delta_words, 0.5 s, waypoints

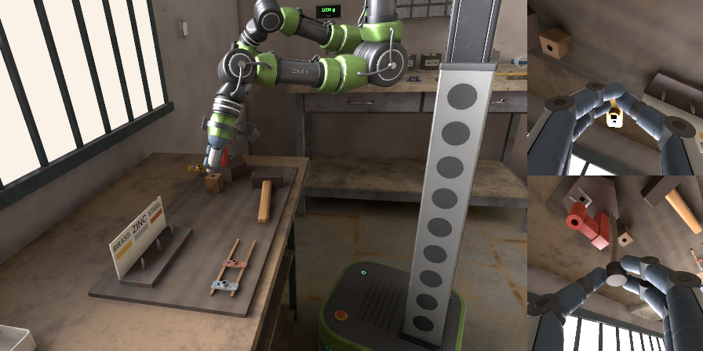R -98 217 1077, -29 92 -27, 66 -2 -75, 13, tips 0 -16 144, 12 14 146, -12 13 146. L -145 329 789, -34 89 30, -6 29 -95, 0, tips 0 9 144, 12 0 143, -12 -11 148. Base. Camera 1300, -2 42 91, 100 6 0

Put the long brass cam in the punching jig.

R right 79 up 1 away 106 cw 3 close 13t500510496i500491497m500492497 L left 78 up 27 away 110 tipaway 14 ccw 15 tipright 1t500489495i500502499m500513495 B500500500
